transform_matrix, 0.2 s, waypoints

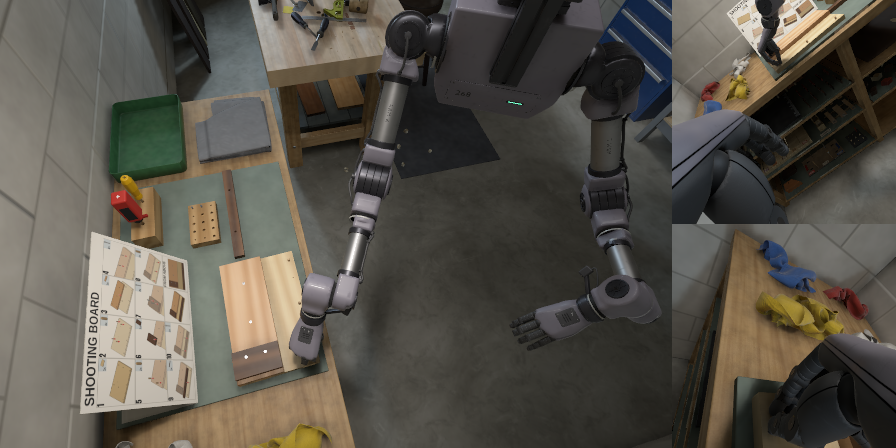R 669 -293 48, 0 0 -100, 100 -4 0, 0, tips 15 40 125, 21 52 124, 5 54 125, -12 43 56, -28 40 51. L 488 249 161, 0 0 -100, -47 88 0, 88, tips 15 5 124, 25 -98 126, 5 -98 125, -15 -99 122, -38 -94 107. Base. Camera 856 -208 1109, -49 -10 -87, -24 97 2
right matrix: 0.038 0.999 -0.003 0.669 0.999 -0.038 -0.001 -0.293 -0.002 -0.003 -1.000 0.048; gripper: 0.000; thumb: 0.015 0.040 0.125; index: 0.021 0.052 0.124; middle: 0.005 0.054 0.125; ring: -0.012 0.043 0.056; little: -0.028 0.040 0.051
left matrix: -0.884 -0.467 -0.001 0.488 -0.467 0.884 -0.003 0.249 0.002 -0.002 -1.000 0.161; gripper: 0.088; thumb: 0.015 0.005 0.124; index: 0.025 -0.098 0.126; middle: 0.005 -0.098 0.125; ring: -0.015 -0.099 0.122; little: -0.038 -0.094 0.107
base: 0.000 0.000 0.000

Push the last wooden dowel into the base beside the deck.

right matrix: 0.040 0.999 -0.005 0.668 0.999 -0.040 0.000 -0.292 0.000 -0.005 -1.000 0.048; thumb: 0.015 0.041 0.124; index: 0.021 0.053 0.124; ring: -0.012 0.042 0.056; little: -0.028 0.041 0.051
left matrix: -0.884 -0.467 -0.001 0.488 -0.467 0.884 -0.002 0.249 0.002 -0.002 -1.000 0.161; thumb: 0.015 0.004 0.125; middle: 0.005 -0.098 0.126; little: -0.039 -0.096 0.106
